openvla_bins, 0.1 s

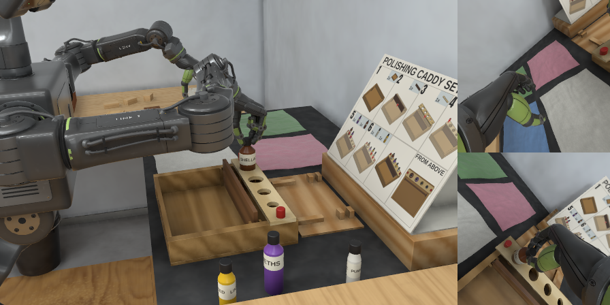R 48 -34 1218, 3 92 39, 86 -23 46, 13, tips 15 31 124, 23 60 125, 6 59 125, -10 43 56, -22 42 51. L -87 -168 1452, 4 92 38, -98 12 -18, 65, tips 15 -7 124, 21 -87 125, 4 -87 125, -13 -87 122, -28 -90 109. Base. Camera 591, -5 -92 -39

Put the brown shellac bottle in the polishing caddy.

128 129 129 128 128 128 0 128 128 128 128 128 128 128 128 128 128 128 128 128 128 128 128 128 128 128 128 128 173 128 128 128 128 128 128 128 128 128 128 128 128 128 128 128 128 128 128
